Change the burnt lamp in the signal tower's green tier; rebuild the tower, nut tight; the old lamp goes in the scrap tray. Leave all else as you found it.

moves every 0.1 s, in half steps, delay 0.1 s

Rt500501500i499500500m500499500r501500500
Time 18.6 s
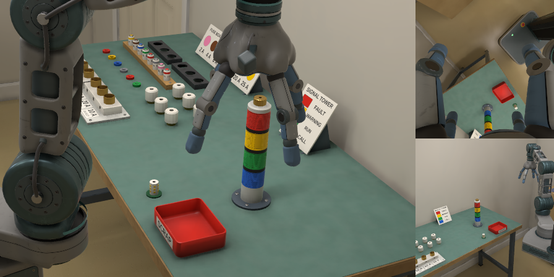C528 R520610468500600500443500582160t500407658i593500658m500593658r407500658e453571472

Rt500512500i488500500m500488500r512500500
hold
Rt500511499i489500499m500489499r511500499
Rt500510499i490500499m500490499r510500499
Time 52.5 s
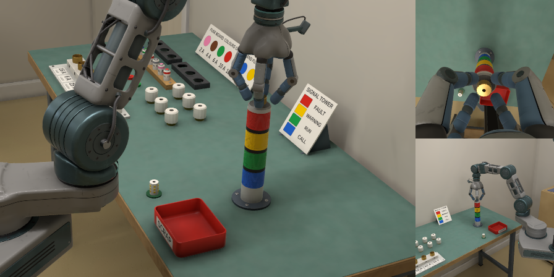C528 R535648581500600500478500402035t500473658i527500657m500528657r472500657e480580533

R498498501500498500500t500505500i496500500m500495500r505500500
Rt500505500i496500500m500495500r505500500
Rt500505500i496500500m500495500r505500500
R500500500500492500500t500503500i496500500m500495500r505500500
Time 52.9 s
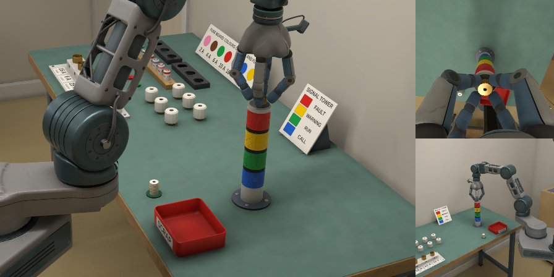C528 R534648581500600500479500402025t500479658i523500657m500523658r478500658e480580533

R500500500500452500500t500500499i498500500m500500499r500500499
R500502500500412500500t500506497i494500497m500492496r507500496
R500502500500392500500t500511495i487500494m500485493r514500493
R500500500500388500500t500514494i482500491m500480491r519500491e507508490
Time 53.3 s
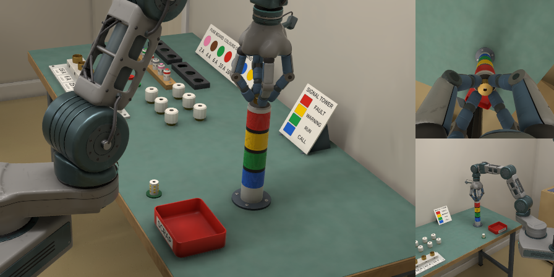C528 R534648581500600500532500405022t500480657i521500657m500522657r479500657e481581533

R500500500500386500500
R502500499500386500500t500512494m500481490
R500500500500388500500
R502500499500388500500
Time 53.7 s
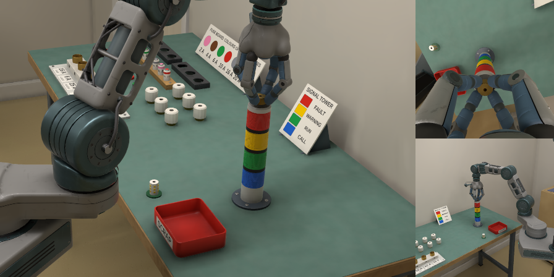C528 R534648581500600500587500451021t500481657i520500657m500521657r480500657e482582532

R502500501500388500500
R502500501500388500500e508510493
R502500501500386500500
R502500501500386500500
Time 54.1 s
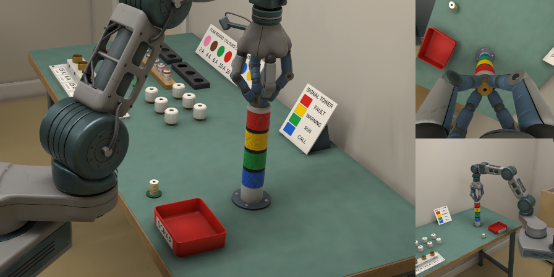C528 R534648580500600500595500531021t500480657i520500657m500521657r480500657e482583531

R501500502500388500500
R501500502500388500500
R501500502500386500500e505510496
R501500502500386500500
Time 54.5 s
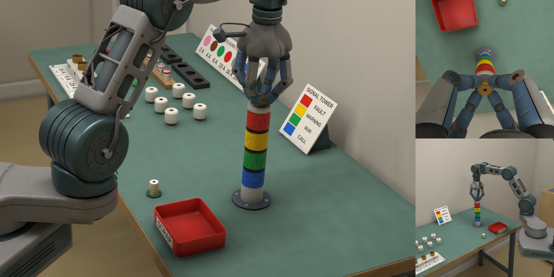C528 R534648580500600500531500595021t500480657i520500657m500521657r480500657e483584529

R501500502500388500500
R501500502500388500500
R501500502500386500500
R501500502500386500500
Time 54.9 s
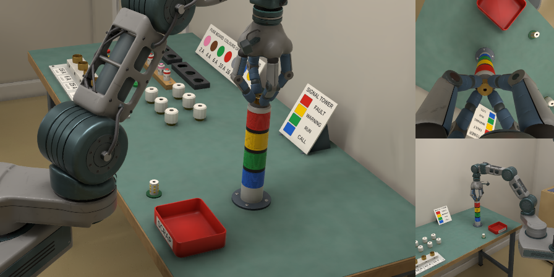C528 R535648580500600500460500591021t500481657i520500657m500521657r480500657e484585529

R499500502500388500500
R499500502500388500500
R499500502500388500500
R499500502500386500500e508518493
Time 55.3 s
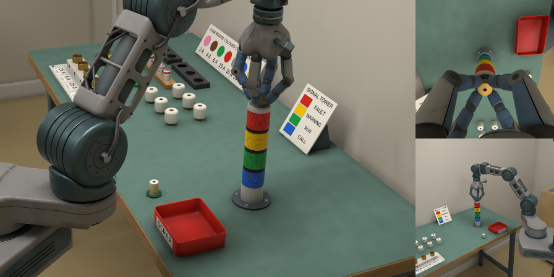C528 R535648580500600500405500532021t500481657i520500657m500521657r480500657e484586529

R498500501500386500500e514530490
R498500501500396500500
R500502500500434500500
R500502500
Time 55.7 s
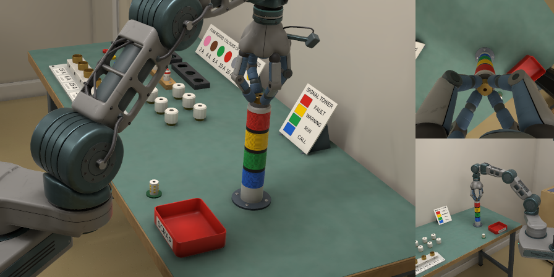C528 R535647581500600500410500456021t500481657i520500657m500521657r480500657e487591527

hold
hold
R500498500500500500500
R498494501
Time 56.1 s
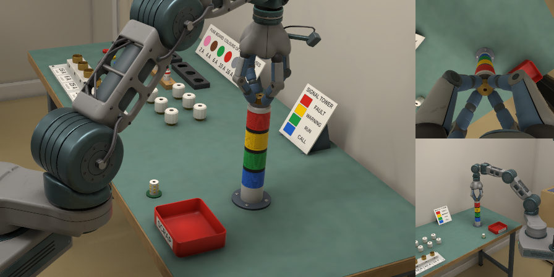C528 R535648581500600500412500452021t500481657i520500657m500521657r480500657e487591527

R498492501
R498490501
R500492500
hold
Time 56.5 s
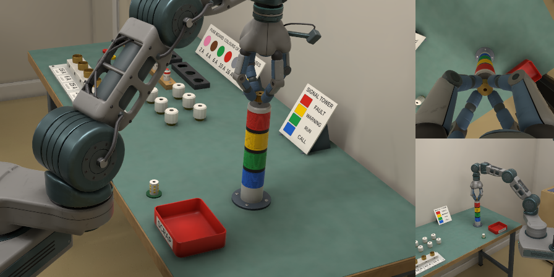C528 R534646581500600500412500452021t500481657i520500657m500521657r480500657e487590527

hold
hold
hold
R500488500
R501480502
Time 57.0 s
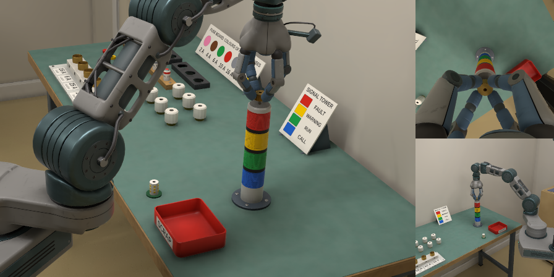C528 R534646581500600500412500452021t500481657i520500657m500521657r480500657e487589528

R498482515
R496490530
R495506554
R494520573500502500500e515518558
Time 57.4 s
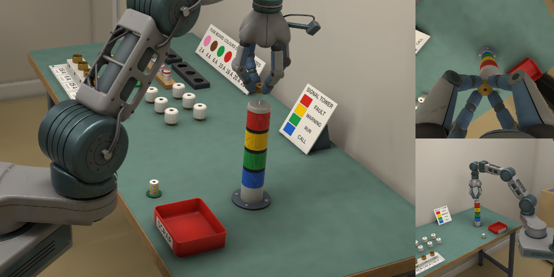C528 R534643585500600500412500452021t500481657i520500657m500521657r480500657e486586531

R493534585500508500500e522532569
R494546587500518500500e520548569
R493560575502548499500
R492564559502578499500
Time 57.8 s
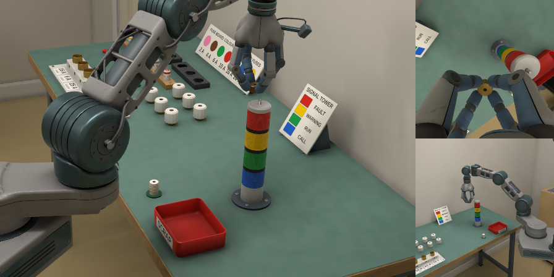C528 R533651603499600499408499462021t500481657i520500657m500521657r480500657e489593545

R497566538502598499500e493524533
R499566532499604498500e487512529
R497562524499606498500e494510523
R498558515499606498500e496510514
